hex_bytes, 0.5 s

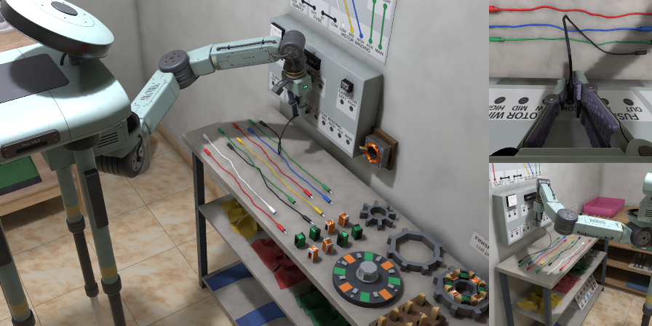R 186 1051 1594, 16 98 11, -55 -1 84, 11. Base. Camera 1223, 1 62 78, 100 -1 0

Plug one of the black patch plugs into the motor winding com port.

7687FB823813755806FFB800800800
